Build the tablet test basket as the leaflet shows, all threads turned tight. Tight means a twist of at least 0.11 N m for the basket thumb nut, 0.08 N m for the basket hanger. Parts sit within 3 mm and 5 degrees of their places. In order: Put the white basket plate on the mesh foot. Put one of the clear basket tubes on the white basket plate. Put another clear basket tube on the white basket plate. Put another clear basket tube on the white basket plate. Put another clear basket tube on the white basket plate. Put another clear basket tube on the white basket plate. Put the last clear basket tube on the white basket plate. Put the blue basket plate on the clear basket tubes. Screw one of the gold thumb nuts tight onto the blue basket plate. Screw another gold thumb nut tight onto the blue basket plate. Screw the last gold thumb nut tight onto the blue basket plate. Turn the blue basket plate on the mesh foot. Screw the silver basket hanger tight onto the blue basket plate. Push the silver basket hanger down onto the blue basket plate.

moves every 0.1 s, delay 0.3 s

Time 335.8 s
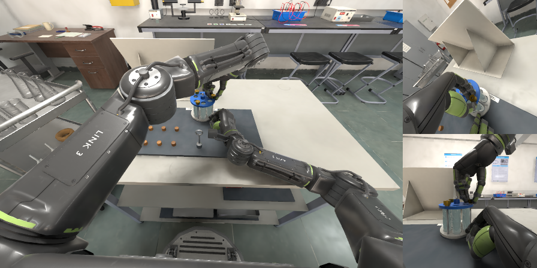C548 R511600364449558564534445576000t521544581i516552626m506543574r490541566l478539560e598595286 L512576376493600505581509442011t514468625i524439626m506444625r490460566l479461559e477537312 E502548

Ri499500500 Li498510497r500500497
Lr500500497l501499498
Ri500499499 L501501503500505500500r500500497l501499498
Ri500498499 L501501503500518500500
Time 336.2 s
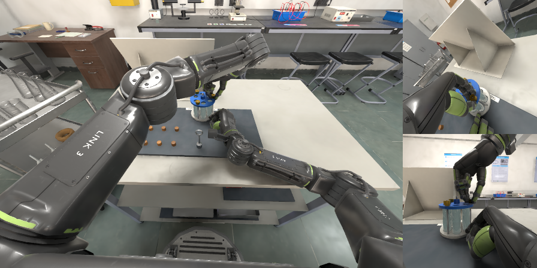C548 R511599364449558564534445576000t521544581i516552626m506543574r490541566l478539560e598595286 L512576375493600505581509442007t514466625i525441626m506446625r490460563l479460557e477537312 E502548

Ri500497499 L500501502500530500500m500503499r500500497l500500498
L499501502499536500500t502485495i498511496m500503498l500500498e448493511
Ri500498499 L499502503499543499500t502483495i498512496m500504498l500500498
L499502503499551499500t501487496i498511496m500502499r499499498l500499498
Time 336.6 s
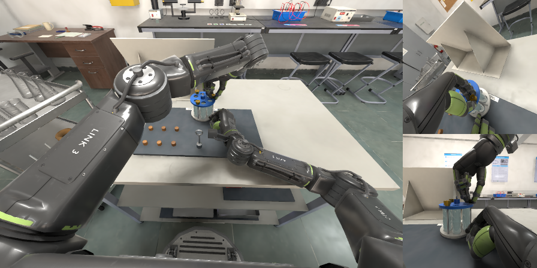C548 R511600364450558564534445576000t521544581i516552626m506543574r490541566l478539560e597595286 L512576376493600506574509433007t514466625i524441626m506446624r491460560l479460555e471537314 E502548

Ri500498499 L499502502500555500500i497512496e438505501
L499502502500556500500t501485495i497513495
L498502502500552500500t501484494i497514495m499503498r500498499l500499499e457511496
L498502502500546499500t501484494i497515494
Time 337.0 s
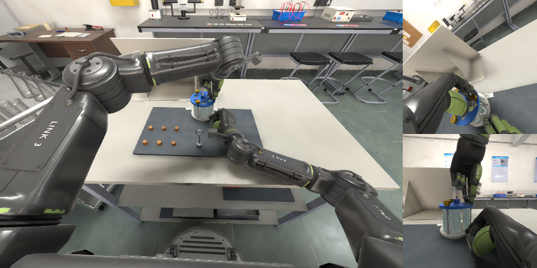C548 R511599365450558564534445576000t521544581i517551625m506543574r490541566l478539560e598595286 L512576376498600508520509402006t516465625i525440626m506447624r490460558l479459552e447536318 E502548

L498501503499543499500
L498502504499542500500t502487495r500499500
L498502504499540500500t502488496i496515495
L498502504499540500500t501495499i498508498m500501500
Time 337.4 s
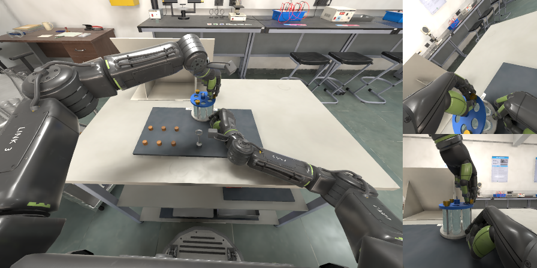C548 R511599364450558564534445576000t521544581i517550625m506543574r490541566l478539560e598595286 L511576375504600508447509416004t515462624i525438627m506447624r490458556l478458551e429540317 E502548

L498503504499539500500t500501500i500501500m500499500r500501500
Ri499501500 L498503504498539501500t500503500i500499499m500497500
L499503502498528501500t500506500i500498499m500495500
Ri499502500 L500503500499513500500t500508500i499500498m500491500r500501502l500501502
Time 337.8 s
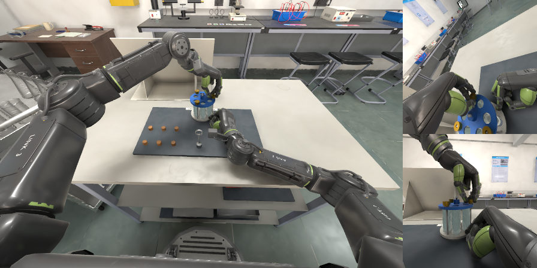C548 R511599364449558564534445576000t521544581i517549625m506543574r490541566l478539560e598595286 L511576376508600505409509461004t515461623i525436627m505448623r490457556l478458551e431548318 E502548

Lt500506501i498503498m501489501r500501504l500501503
Lt500505501i498505498m501489502l501502506
Ri499503500 Lt501506501i498506498m501492502r500501506l500501504
Lt501506501i499507498
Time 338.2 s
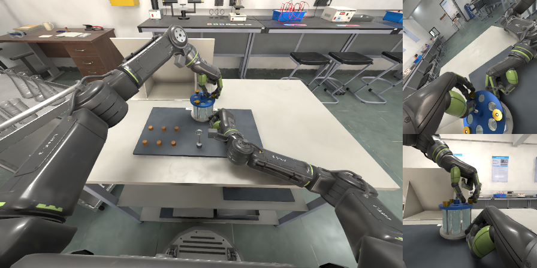C548 R511599364449558564534445576000t521544581i517549625m506543574r490541566l478539560e598595286 L510576376509600502400509499014t515466623i526430627m505443623r490459557l478458551e443548319 E502548

Ri499504501 Lt502506501m500501500r500500504l500500502
Li499506499m500503500r500500502
Lt503505501i499506499m500504500r500500502
L500503503l500500501
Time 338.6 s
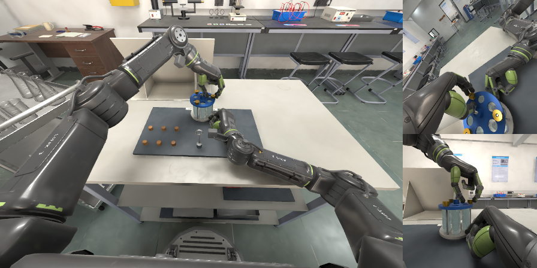C548 R511599364449558564534445576000t521544581i517549625m506543574r490541566l478539560e598595286 L510576376509600502400509499021t513469624i524433625m506432625r490460563l478460556e443548319 E502548

Ri499502500 Lt504505501m500501500
Ll501501501
L500503502498491501500t503504501l501501501e487499499
L503503502498475501500i499504500
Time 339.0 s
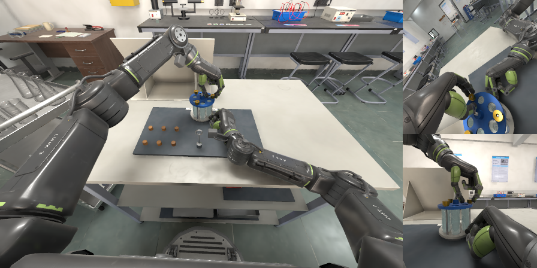C548 R511599364449558564534445576000t521544581i517551625m506543574r490541566l478539560e598595286 L510576376509600502400509500020t514471624i523436625m506435625r490460566l478460558e443548319 E502548

L505503501499464500500t503503501i500503500
L506502501499460499500
L505503501499460499500t501500501i500501500e478482494
L504503501499460500500t500499500i500498500e491477496
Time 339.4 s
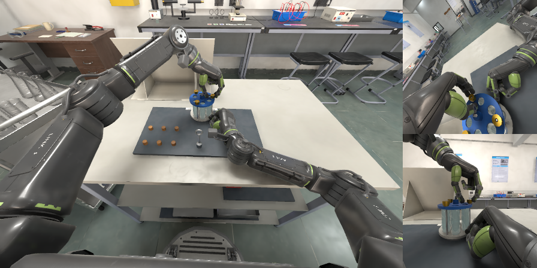C548 R511599365449558564534445576000t521544581i517550625m506543574r490541566l478539560e598595286 L511575376508600502402508484021t516473625i523437625m506435625r490460566l479461559e438548319 E502548

L503502501499458500500t499498500i500497501e502487499
L503501502500456500500t498497499i501497500e514500503
L503501502500453500500
L503501502499448500500t500498499i500499500
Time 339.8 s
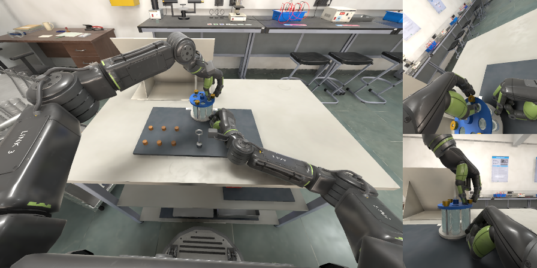C548 R511599365449558564534445576000t521544581i517551625m506543574r490541566l478539560e598595286 L512576376506600506427509432022t517474626i523439625m506435625r490460566l479461559e429541317 E502548

L504500502499445500500
L505502502500443500500t504499500e561487498
L504502502500446501500t505495500i500505500m500505500e564489493
L504501502499455501500t505496501
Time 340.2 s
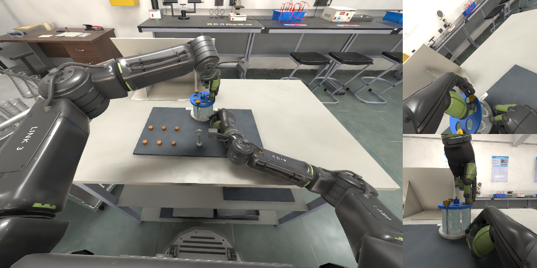C548 R511599364450558564534445576000t521544581i517551625m506543574r490541566l478539560e598595286 L512576376501600509488509401020t512471624i524436625m506435625r490460566l479461559e438539318 E502548

L503503503499462501500t504501501i500506500m500505500
L502503503499467501500i500506500m500501500
L502503501499479501500i500504500
L502502501499492500500t501492498i499502498m500503498
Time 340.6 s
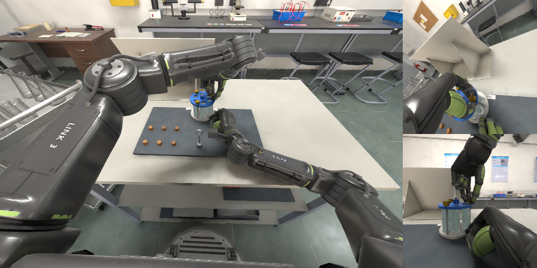C548 R511599365450558564534445576000t521544581i517551625m506543574r490541566l478539560e598595286 L513576376495600508559509420013t515468624i524439626m506439626r490460566l479461559e463536316 E502548

Lt501485496i498505497m500507497r500500497l500500498
Lt502481494i498507497m499509496
L501502501499502500500i499508497r500500497l501500497
L501501502499512500500t501485495i499509497r500500497
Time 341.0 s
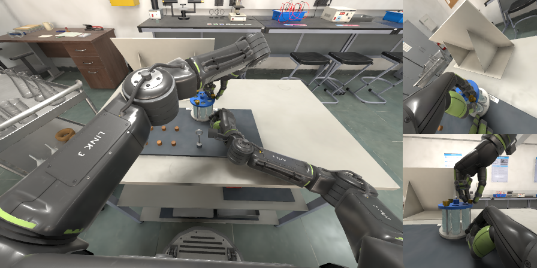C548 R511599365450558564534445576000t521544581i517550625m506543574r490541566l478539560e598595286 L513576376493600506581509442012t515468624i524442626m506440625r490460566l479461559e478538312 E502548

L500501502499524500500i498509497l501499497
L499501502499532500500t500486495r500500497e450493513
L499501502499539500500t499488496i498506498m500506497r500500497l500500498
L499501502499543500500t499487495i498508497m500506497l500500498
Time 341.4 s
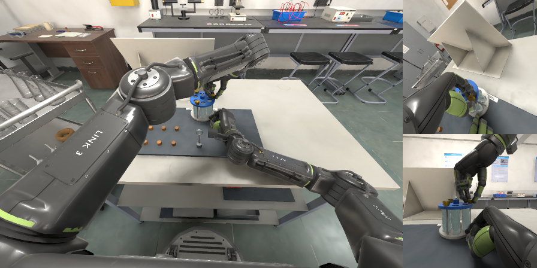C548 R511599365450558564534445576000t521544581i517550625m506543574r490541566l478539560e598595286 L513576376493600506577509437008t516465624i524442625m506440625r491460562l479461556e474538313 E502548

L498501502500545499500t498486495r499499497l500500498e444501504
L498501503500541499500
L498500503500525500500m501507497l500499499
L499501503500509500500
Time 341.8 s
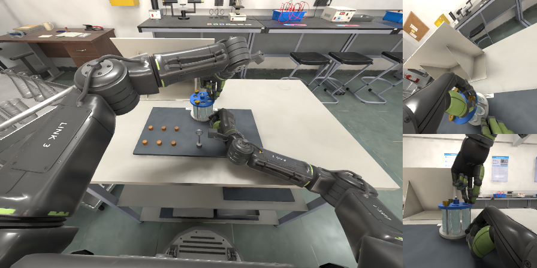C548 R511599364449558564534445576000t521544581i517551625m506543574r490541566l478539560e598595286 L512576376497600509532509406008t517465624i524442625m505442624r491460559l479460554e452536318 E502548

hold
L500501503499500500500t497486495r500498499l500499499
Lt497488496i499508497m499506498
Lt497486495i499509497m499507497
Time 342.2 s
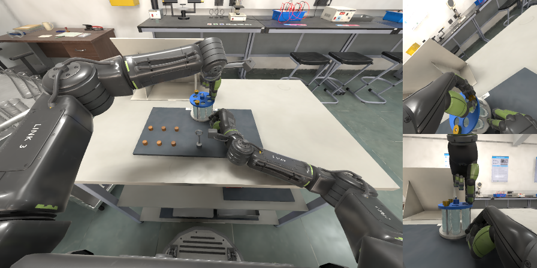C548 R511599364449558564534445576000t521544581i517551625m506543574r490541566l478539560e598595286 L512576375501600510494510401008t517465624i524442625m506442625r490459557l479459552e439538318 E502548

L500501503500504500500r500499499
L501501503500520500500
L501501503499536500500
L500501503499543500500
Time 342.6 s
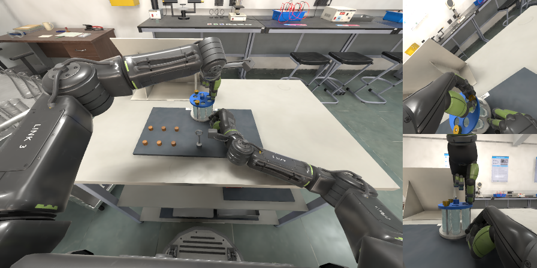C548 R511599364449558564534445576000t521544581i517551625m506543574r490541566l478539560e597595286 L512576375501600509494509401008t516465624i524442625m506441625r490458556l478458551e439538318 E502548

L499501503500544500500
L498501503500543499500t499488496i498507497m500507497
L498501504500541499500t500487495
L499501504500528499500
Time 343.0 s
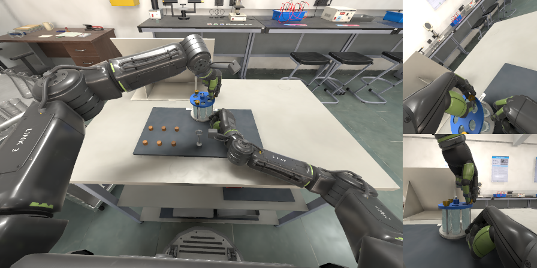C548 R511599364449558564534445576000t521544581i517551625m506543574r490541566l478539560e598595286 L512576375504600507452508413007t514464624i524443625m506441625r490457556l478458551e431542317 E502548

L500501503500512500500i498508497
Lt500488497
Lt499492498i498506498m501505498
Lt499493498i498505498
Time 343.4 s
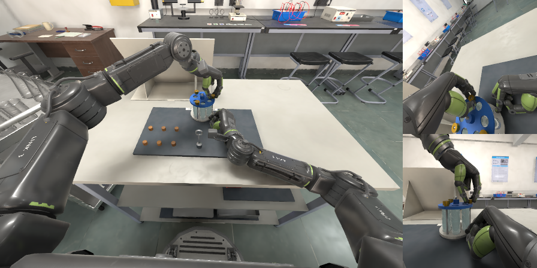C548 R511599364449558564534445576000t521544581i517551625m506543574r490541566l478539560e598595286 L512576375508600504414509451007t514464623i524442625m506441625r490457556l478458551e430549318 E502548

Lt500497499i499502499m500502499
Lt500500499i501500500m499500500
Lt500502500i501498500m499498500
Ri499501500 Lt500504500i500497500m500496500
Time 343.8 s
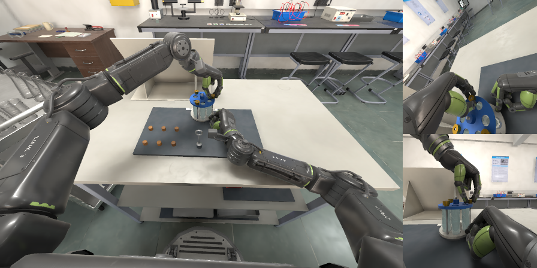C548 R511599364449558564534445576000t521544581i517551625m506543574r490541566l478539560e598595286 L512576376508600504412509453008t514465624i524442625m506441625r490457556l478458551e431549318 E502548

Lt500503500
hold
Li500499500
hold
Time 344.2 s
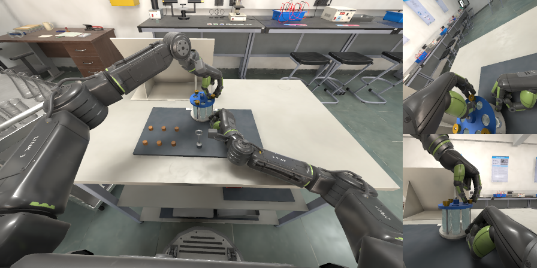C548 R511599364449558564534445576000t521544581i517551625m506543574r490541566l478539560e598595286 L511576376508600504412509452014t514468624i525438625m506437625r490457556l478458551e431549318 E502548

hold
L501502502500499500500i500499500r500501502l500501501
L502501502500486500500t500501501r500501504l500502504e495490499
L503501502499469501500t501502501i499499500r500502507l500501503
L505501501500460501500l501501505e501485499
L505501502500457500500m500499500r500500504l501501504e510487501
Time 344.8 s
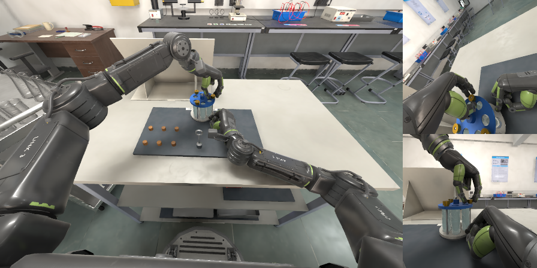C548 R511599364449558564534445576000t521544581i517551625m506543574r490541566l478539560e598595286 L512576376508600505414509450017t514469624i525437625m506436625r490458557l478459552e430549318 E502548

L504501503500455500500r500500502l501501504e520485502
L503501503500451500500r500500502l500500502e534482503
L504501502500447500500r500500502l500500502
L504501502499446500500r500500502l500500501
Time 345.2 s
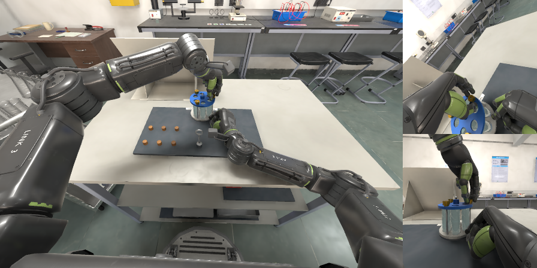C548 R511599364449558564534445576000t521544581i517550625m506543574r490541566l478539560e598595286 L512576375504600508456509411019t515471624i524436625m506436625r490459563l479461557e431543317 E502548

L505501502499446500500t505495500i500503500m500504500
L504502502500452500500t504494500i500504500m500505500
L503503502500460501500t503500500i500505500m500505500
L502503503499465501500i500505500m500505500
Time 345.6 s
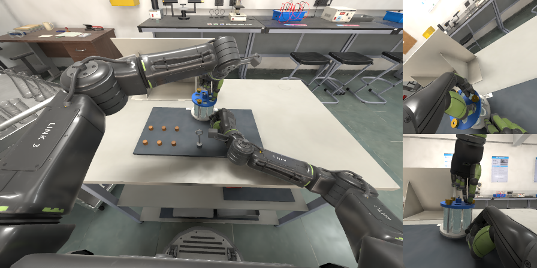C548 R511599364450558564534445576000t521544581i517551625m506543574r490541566l478539560e598595286 L512576376497600509531509405019t510470624i524436625m506435625r490459566l479461559e448537318 E502548

L502502502499474501500i500501500m500505500
L501502501499487500500t500495499i500501499m500502499
Lt501488497i499504498m500504497r500500498l500500498
Lt502483495i498508497m500506496r500500497l501500497
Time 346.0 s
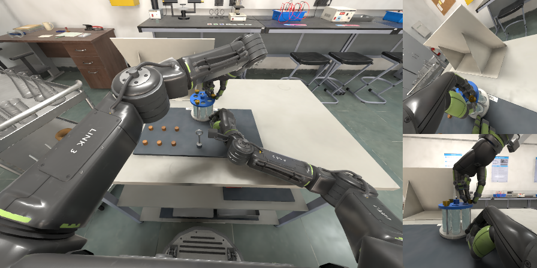C548 R511599364450558564534445576000t521544581i517551625m506543574r490541566l478539560e598595286 L513576376493600506578509437013t515469624i524441626m506440626r490459566l479461559e472538314 E502548

Lt502484495m500507496
L501502505500509500500t501485495i498509497r500500497l501499497e487495506
L500501508500524500500m500506497r500500497e463492512
L499501510500535500500l500500498e449493514
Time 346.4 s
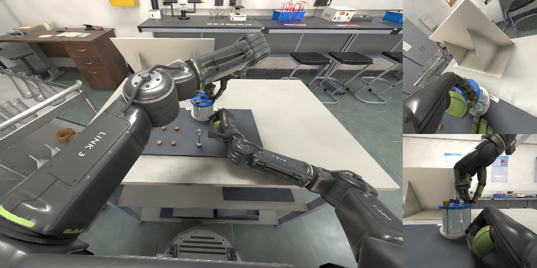C548 R511599364450558564534445576000t521544581i517551625m506543574r490541566l478539560e598595286 L513576376493600505581509443009t515465624i524440625m506443625r490459564l479461557e478539312 E502548

L498501508500541500500i499507498r500500497l500500498
L498501505499544500500
L498501504499546500500m500505498r500499497l500499498
L498501504500542499500e452504502
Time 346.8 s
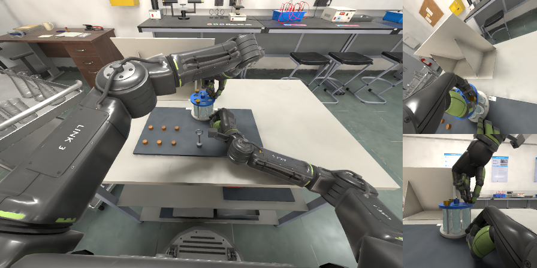C548 R511599365450558564534445576000t521544581i517552626m506543574r490541566l478539560e598595286 L513576377495600508555509417008t514467624i523442625m506443624r490460561l479460555e465537316 E502548

Ri500499499 L498501504501525499500
L499501504501509500500m500503498r499499498l500499499
L500501504500502500500
hold
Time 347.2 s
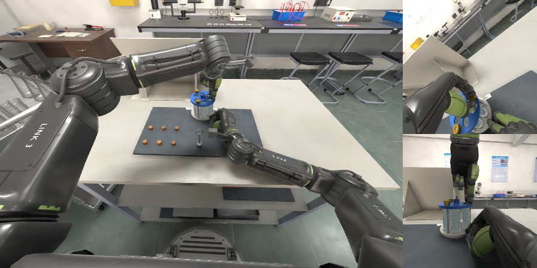C548 R511599365450558564534445576000t521544581i516552626m506543574r490541566l478539560e598595286 L512576377500600509498509400009t517467624i524441625m506444624r491459558l479459552e443538318 E502548

Ri500498499
L500501504500504500500t499484495i499509497m500502500r500499499l500500499
L500501504500521500500
L501501504500537500500
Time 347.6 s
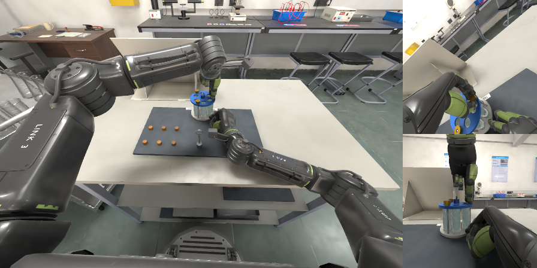C548 R511599365450558564534445576000t521544581i517552626m506543574r490541566l478539560e598595286 L512576377501600509494509401009t517467624i524441625m506444624r490458556l478458551e440538318 E502548

Ri500498499 L500501504500543500500
Ri500497499 L500501504500544500500
L499502504500543500500t501488496i498509497m500500499
L499502504500541499500t500491497i498508497m500499500
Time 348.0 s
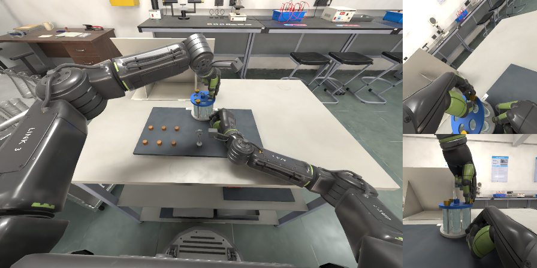C548 R511599365450558564534445576000t521544581i517552626m506543574r490541566l478539560e598595286 L512576377503600508459509409007t515465624i525441626m506445624r490457556l478458550e434541318 E502548

L499501503500528499500t500491497i497510496
L500501503500512500500t500490497i497511496m500501500
Lt500488496i497513495m500502499
Ri500497499 Li498514495
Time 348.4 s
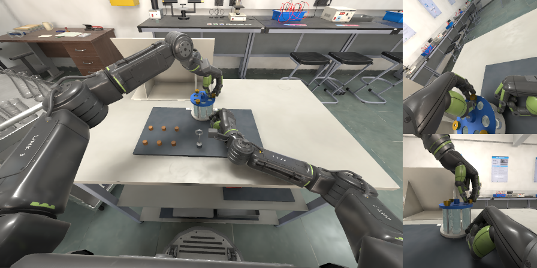C548 R511599365450558564534445576000t521544581i517551625m506543574r490541566l478539560e598595286 L511576378508600504415509448008t515464623i525438626m506444624r490457556l478458550e431548318 E502548

Lt500489496i499512496
Lt500496499i500505499m500501500
Lt500501500i499499500m500499500
Lt500503500i499497500m500497500
Lt500504500i499496500m500495500
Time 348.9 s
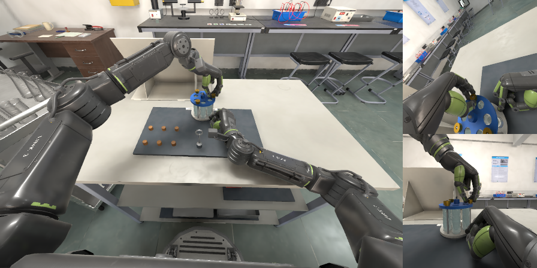C548 R511599365450558564534445576000t521544581i517551625m506543574r490541566l478539560e598595286 L511576378508600504413509452007t515464623i524438626m506444624r490457556l478458550e432549318 E502548

hold
hold
Ri500496498 Lt500502500i500501499m500496500r500502504l500501503
Lt500502501m500496501r500501503
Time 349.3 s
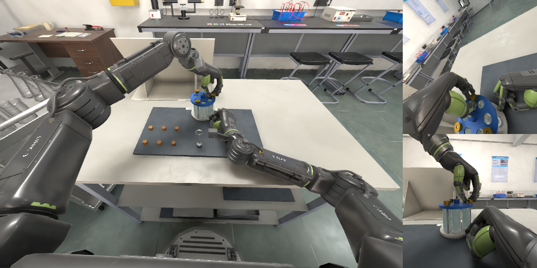C548 R511599365450558564534445576000t521544581i517551625m506543574r490541566l478539560e598595286 L511576378508600504413509452013t515466623i524435626m506442624r490457556l478458550e432549318 E502548

Lt500502501i500502500r500502507l501502506
Ri500497499 L501502502500499500500i500501500r500501504l501501503
L502502502500486500500t500501500e492491498
L503502502499470501500t500502500r500500502l500500502
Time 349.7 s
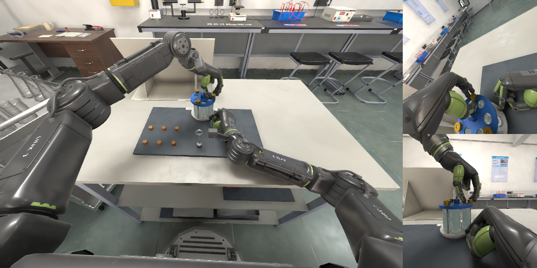C548 R511599365450558564534445576000t521544581i517551625m506543574r490541566l478539560e598595286 L511576378508600504413509452018t515469624i523434625m506437624r490459558l478459553e432549318 E502548

L505502502499460501500r500500502e500486499
L505501502500456500500r500500502
L504501502500455500500r500500502l501500501
L503501502500451500500l501500501
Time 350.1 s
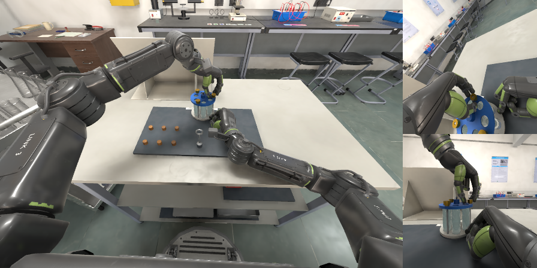C548 R512599365450558564534445576000t521544581i517550625m506543574r490541566l478539560e598595287 L512575378506600506425509435019t515470624i523435625m506436625r490460562l478461556e431545318 E502548

L503501503500448500500
L504501503500446500500t501499500r500500501l500500501e554487499
L505501503499446501500t504496500i500504500m500503500
L505502502499453501500t505495500i500505500m500505500
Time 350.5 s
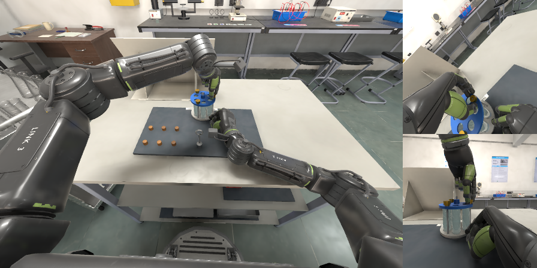C548 R512599365450558564534445576000t521544581i517550625m506543574r490541566l478539560e598595286 L512576378502600509482509402021t514472624i523435625m506436625r490460565l479461558e438540318 E502548

L504502502500463500500t506494500i500505500m500505500
L503503503500469500500t507495501i500505500m500505500
L503503503499473500500t506496501i500505500m500505500
L503503502499483500500t507494501i500506500m500505500
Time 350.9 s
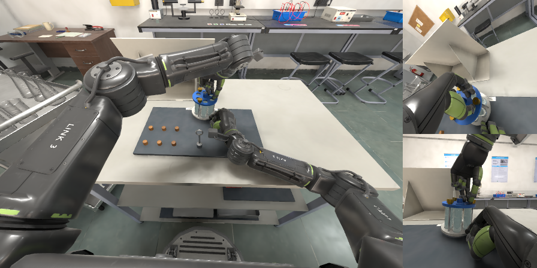C548 R511599365450558564534445576000t521544581i517551625m506543574r490541566l478539560e598595286 L512576378495600508554509416017t508470624i523438626m506438625r490460566l479461559e462537317 E502548

Lt508493500i500506500m500505500
Lt508492500i500505500m500505500
Li500502499m500502500
Lt508490498i499505498m500502499r500500499
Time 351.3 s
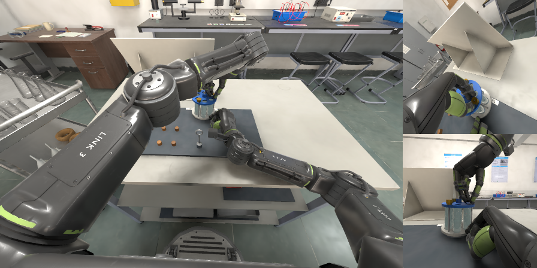C548 R511599365450558564534445576000t521544581i517551625m506543574r490541566l478539560e598595286 L512575378492600506581510442006t507466624i523444626m506445625r490460566l479461559e479539311 E502548

Lt509484495i498508496m499504497r500500497l500500497
L502503504499502499500t510478491i497512495m499507495l501500497
L503502505499513499500t511472488i496515493m499509494r500500497
Ri501496498 L504502505499525499500t512473488m499510494r500500497l501499498e461494514
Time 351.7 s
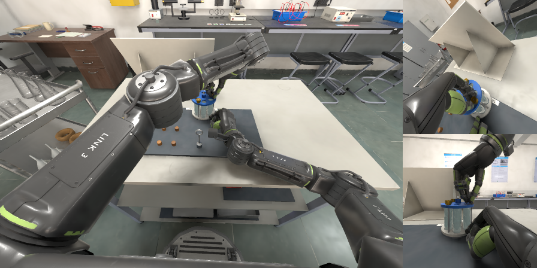C548 R511599365450558564534445576000t521544581i517551625m506543574r490541566l478539560e598595286 L512576378492600506581510442001t507464625i524445626m506449625r490460566l479461559e479539311 E502548

L504502505499534499500i496514494l500500498e451493514
L503502502498538499500t511477491i497513495m501510495r500500497l500499498e448497512
L501503500498531500500t504493497i497507498m503505498r500500497l500499498
Ri500501500 L501501501499516500500t502496498i498507497m501501500l500499498
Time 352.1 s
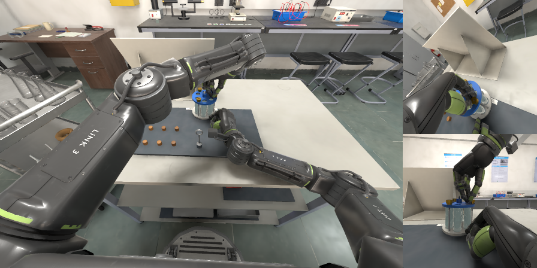C548 R511600365450558564534445577000t521544580i517548625m506543574r490541566l478539560e598595286 L513576378493599508570510429000t506459623i524447625m505448624r490460562l479460556e471538314 E502548

Lt501493496i496509496m500502499r500499498l500499498
Ri499502501 Lt502492495i496510495m500502499r500499498l500499498
Lt502491495i497511495l500499498
Ri499503501 L501502502r499499499
